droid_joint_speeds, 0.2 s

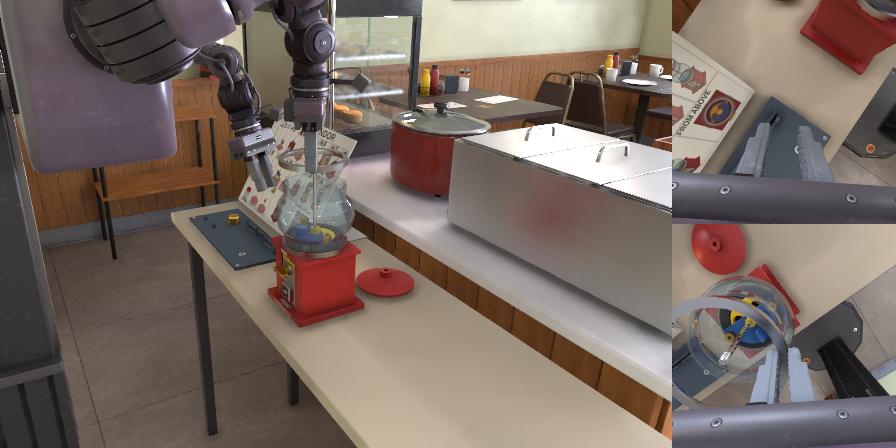R joints 115 9 -110 107 -68 19 39, 394 23 319, 0 -1 -100, -53 -85 0, 8. L joints 97 79 -123 109 -48 4 -122, 430 318 185, 17 -31 -94, -87 -49 0, 27. Torso joints 877. Base. Camera -65 -845 618, 47 79 -39, 86 -50 1

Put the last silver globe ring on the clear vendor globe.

[-0.20, -0.08, -0.14, -0.05, 0.12, -0.24, -0.02, 1.00, 0.00, 0.02, 0.00, 0.01, 0.00, 0.00, -0.01, 0.76, 0.001, 0.000, 0.000, 0.00]
